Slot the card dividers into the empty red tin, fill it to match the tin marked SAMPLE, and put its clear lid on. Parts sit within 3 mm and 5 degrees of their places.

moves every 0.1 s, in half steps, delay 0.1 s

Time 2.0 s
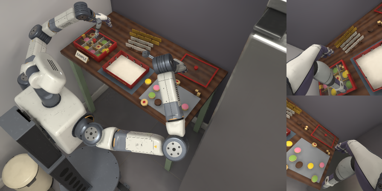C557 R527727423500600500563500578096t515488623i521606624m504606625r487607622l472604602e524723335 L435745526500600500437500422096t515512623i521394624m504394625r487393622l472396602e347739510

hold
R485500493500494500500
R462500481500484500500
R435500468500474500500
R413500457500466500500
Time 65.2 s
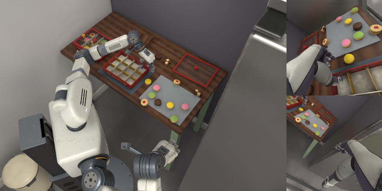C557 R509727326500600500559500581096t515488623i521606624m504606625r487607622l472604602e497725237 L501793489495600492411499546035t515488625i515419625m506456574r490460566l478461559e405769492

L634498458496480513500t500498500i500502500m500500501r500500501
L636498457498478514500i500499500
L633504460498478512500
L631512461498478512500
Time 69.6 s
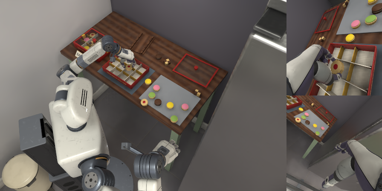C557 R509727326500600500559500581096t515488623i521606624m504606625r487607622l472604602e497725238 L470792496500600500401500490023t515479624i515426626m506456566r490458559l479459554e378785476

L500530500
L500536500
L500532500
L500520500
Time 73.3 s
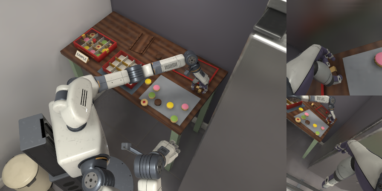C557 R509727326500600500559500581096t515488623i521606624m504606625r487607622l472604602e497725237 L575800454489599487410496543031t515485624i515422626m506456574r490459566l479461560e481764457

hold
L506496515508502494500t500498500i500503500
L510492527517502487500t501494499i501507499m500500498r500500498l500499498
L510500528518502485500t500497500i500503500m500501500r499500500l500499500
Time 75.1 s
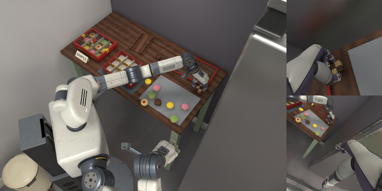C557 R509727326500600500559500581096t515488623i521606624m504606625r487607622l472604602e497725237 L578805460500600500411500545019t515478624i515430625m506457573r490460565l478461558e478768459

L500498500m500500497r500500497l501499498
L499490502m500500497l500500498
L497464501m500500497r500499498l500500498
L488438504
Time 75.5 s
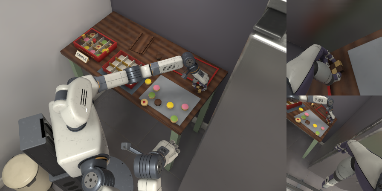C557 R509727326500600500559500581096t515488623i521606624m504606625r487607622l472604602e497725237 L578805460500600500411500545019t515477624i515430625m506456569r490460561l479460556e478767459

L455428517500504500500
L419438530500506500500i501505499m500499499r499499499l500499499
L391462542500506500500
L380486545499506502500
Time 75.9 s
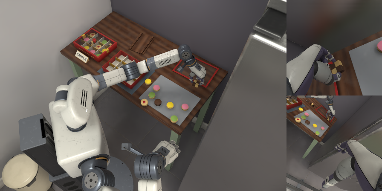C557 R509727325500600500559500581096t515488623i521606624m504606625r487607622l472604602e497725237 L569791463501600500412500547019t515477624i515430625m506456567r490459560l479460554e472768467

L377500546499506502500
L376502545499508502500e390524559
L376500545499508502500
L373500547499508502500
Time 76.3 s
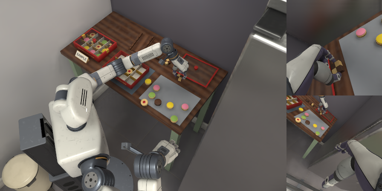C557 R509727326500600500559500581096t515488623i521606624m504606625r487607622l472604602e497725237 L544789473501600501414500550019t515477624i515430625m506456566r490458559l478459554e451775480

L376502545497506501500
L376502545497506501500
L377502546497506501500
L377502546499508502500
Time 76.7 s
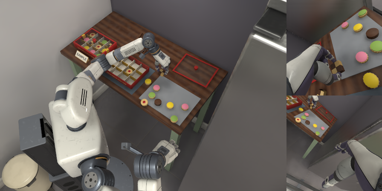C557 R509727326500600500559500581096t515488623i521606624m504606625r487607622l472604602e497725237 L518789483501600500416500554019t515477624i515430625m506456566r490458559l478459554e427776489

L377502546499508502500
L382500543499506502500
L385500542499506502500e399480492
L389500541500506500500e421510478
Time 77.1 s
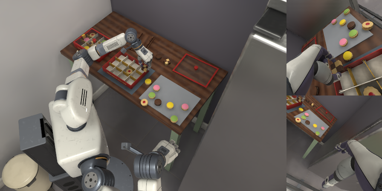C557 R509727326500600500559500581096t515488623i521606624m504606625r487607622l472604602e497725237 L493789493500600500419500558019t515477624i515430625m506456566r490458559l478459554e401769492

L387502543499506502500e437532469
L382502543499506502500e447540463
L397510538499506502500e459536465
L425520528e466520474
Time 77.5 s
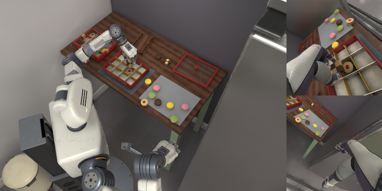C557 R509727326500600500559500581096t515488623i521606624m504606625r487607622l472604602e497725237 L469789501501600500421500562019t515477624i515430625m506456566r490458559l478459554e386774486

L458520518499502502500e477504488
hold
L497502501
hold
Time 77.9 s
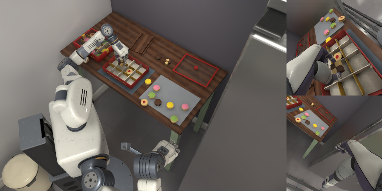C557 R509727326500600500559500581096t515488623i521606624m504606625r487607622l472604602e497725237 L459792505500600500423500563019t515477624i515430625m506456566r490458559l478459554e381777482

hold
L500508500
L500518500
L501524498
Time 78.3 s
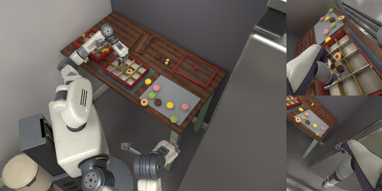C557 R509727326500600500559500581096t515488623i521606624m504606625r487607622l472604602e497725238 L459792505500600500422500563019t515477624i515430625m506456566r490458559l478459554e381777482

L501524498
L500518500
hold
hold
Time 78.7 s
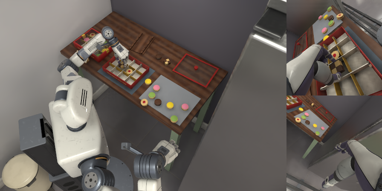C557 R509727326500600500559500581096t515488623i521606624m504606625r487607622l472604602e497725238 L459797505500600500422500563019t515477624i515430625m506456566r490458559l478459554e381779481

hold
Lt500497500i500503500
L500498500t500499500i500501500
L500494500t500501500i500499500
L504486501t500504500i500497500
L522472509500494500500t500507500i500493500m500500501r500500501l500500501
L546462519500488500500m500501504r500501503l500501502
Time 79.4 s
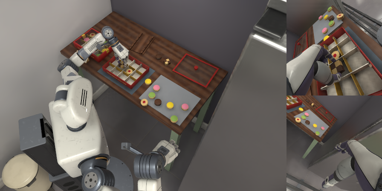C557 R509727326500600500559500581096t515488623i521606624m504606625r487607622l472604602e497725238 L459796505500600500422500563022t515479624i515428626m506456566r490458559l478459554e381778481

L580470533500480500500t500503500m500501505r500502503l501502503
L606486541500476500500m500500505r500502503l501501503
L604496543500478500500m500500504r500501503l501501502
L589500538501480498500l500500502
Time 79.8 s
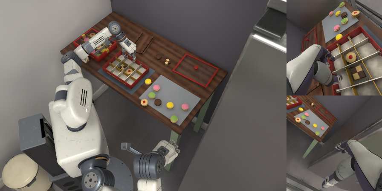C557 R509727326500600500559500581096t515488623i521606624m504606625r487607622l472604602e497725238 L474790511499600500415500553030t515485624i515422626m506456571r490460563l479461557e389767490

L575500533501482498500r500500502
L581500535501480498500m500500501l500500501e587528505
L596500540501478498500r500499501l501500501e618556493
L611506541501478498500e632542489
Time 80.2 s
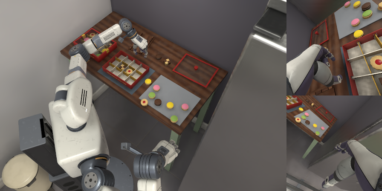C557 R508726326500600500559500581096t515488623i521606624m504606625r487607622l472604602e497725238 L491790519499600500408500540030t515485624i515422626m506457574r490460565l478461559e403763494

L617516543502476501500
L612530543502474501500
L575550529503478499500
L535562514503484499500
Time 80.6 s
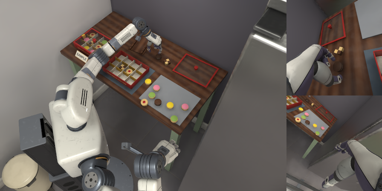C557 R509727326500600500559500581096t515488623i521606624m504606625r487607622l472604602e497725237 L515793528499600499403499524030t515485624i515422626m506457574r490460566l479461559e430768491

L507546504
L500520500501496498500
hold
L501500498500500500500
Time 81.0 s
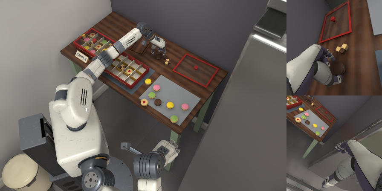C557 R509727326500600500559500581096t515488623i521606624m504606625r487607622l472604602e497725237 L519802530500600500401500516030t515485624i515422626m506457574r490460566l479461559e433771489

hold
hold
L500514500t500495500i500505500
L502526501
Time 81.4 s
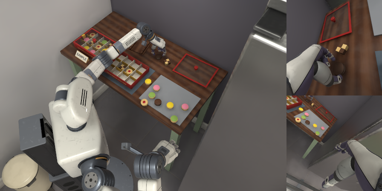C557 R509727326500600500559500581096t515488623i521606624m504606625r487607622l472604602e497725237 L519802530500600500401500516030t515485624i515422626m506457574r490460566l479461559e433771489

L502520501t500495500i500506500
Lt500500501i500506500
L500500500t500498500i500504499
Lt501494499i501505499m500500497r500500498l500499498
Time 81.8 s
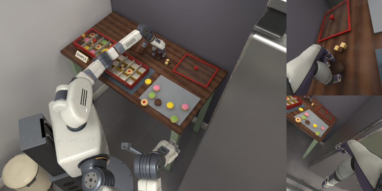C557 R509727326500600500559500581096t515488623i521606624m504606625r487607622l472604602e497725237 L519805530500600499401500516024t515481625i515427626m506457574r490460566l479461559e433772489

Lr500500497l500500497
Lt500492499i500506499m500500497r500500497
L500496500m500500497r500500497l501500498
L500488500m500500497r500500497l501499498
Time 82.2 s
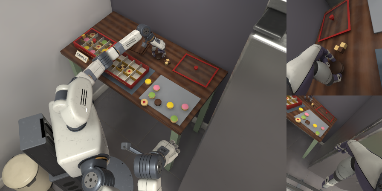C557 R509727326500600500559500581096t515488623i521606624m504606625r487607622l472604602e497725237 L519805530500600500401500516023t515480624i515428625m506456571r490460563l479461557e433772489

L498462499502498501500m500500497
L489436496502496501500
L460430487500494500500m500499498r500499498l500499499
L430440477498492499500
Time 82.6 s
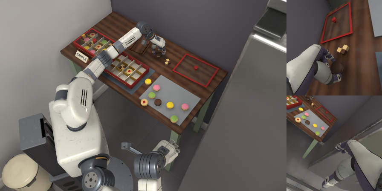C557 R509727326500600500559500581096t515488623i521606624m504606625r487607622l472604602e497725237 L519798529500600500401500515023t515480625i514428625m506456568r490460560l479460555e432770490

L410464472498492499500
L403484470500492500500
L404496466500492500500e384504493
L406498465498492499500e408528478
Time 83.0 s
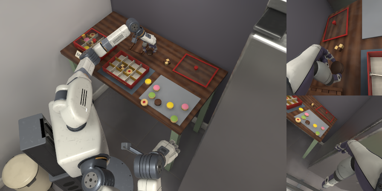C557 R509727326500600500559500581096t515488623i521606624m504606625r487607622l472604602e497725237 L501789524500600501400500509024t515480625i514428625m506455566r490459559l479459554e411769493

L402502466497492501500e418542467
L399502469497492501500e425548458
L395502467499492502500
L393502467499490502500
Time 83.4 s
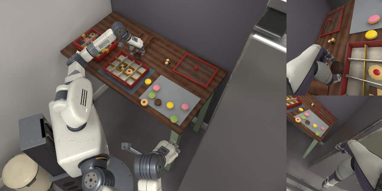C557 R509727326500600500559500581096t515488623i521606624m504606625r487607622l472604602e497725237 L481789517501600500400501503024t515480625i514428625m506455566r490459559l479459554e392776487

L391502466499490502500
L393502467497492501500
L395502467497492501500
L395504467499490502500e447534436
